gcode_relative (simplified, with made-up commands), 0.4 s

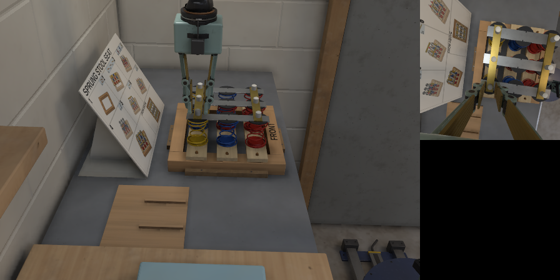R 785 -340 1023, 0 0 -100, -96 29 0, 30. Base. Camera 1049 647 1575, -24 -80 -55, -96 28 2

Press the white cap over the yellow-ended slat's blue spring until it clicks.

G91 G1 X-6.7 Y-23.3 Z20.5 A0.0 B0.0 C0.0 S1.7
